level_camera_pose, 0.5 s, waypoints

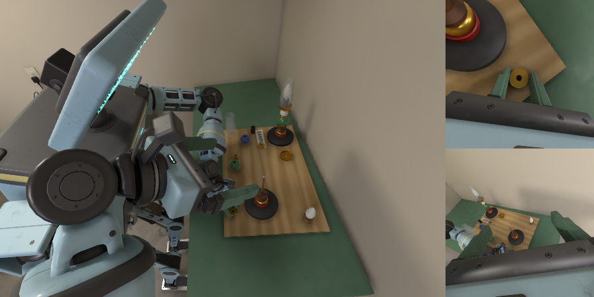R -15 276 214, 72 50 47, 54 0 -84, 110. L -27 809 395, 42 81 -41, -71 0 -71, 35. Base. Camera 1598, -6 74 67, 100 8 0
R496569304572550547554500416110 L493702349542581459429500429035 B500500500

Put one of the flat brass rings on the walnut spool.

L495692349543581459431500428029
